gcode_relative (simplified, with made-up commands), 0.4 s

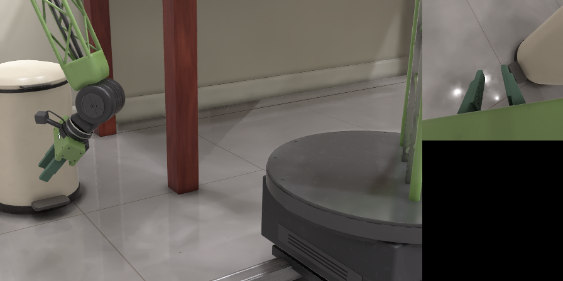R 774 21 179, 65 4 -76, 47 -81 35, 34. Base. Camera 83 1119 685, 24 -92 -33, -97 -25 0

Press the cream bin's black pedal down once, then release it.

G91 G1 X29.2 Y-53.0 Z-52.1 A-11.1 B7.4 C-0.7 S0.0
M100 (base) 0.1 0.3 0.0
